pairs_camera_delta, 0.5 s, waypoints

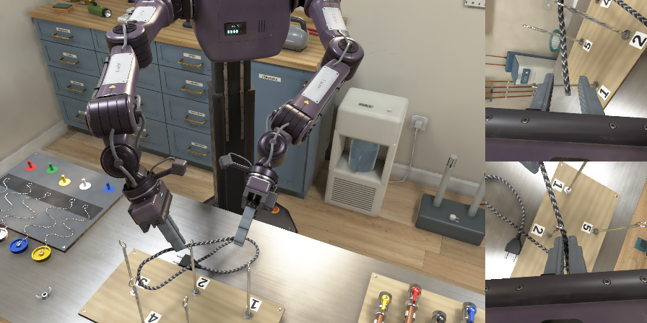R -129 162 877, 45 83 34, 3 37 -93, 6. L -5 159 906, -34 89 -31, -3 32 95, 32. Camera 841, 0 -79 -61

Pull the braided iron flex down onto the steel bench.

R: position x=+1 y=-1 z=-1 rotation rx=-0.1 ry=+0.6 rz=-0.1 grip=-6 | L: position x=+0 y=-1 z=+2 rotation rx=+0.1 ry=+0.7 rz=-0.1 grip=-32
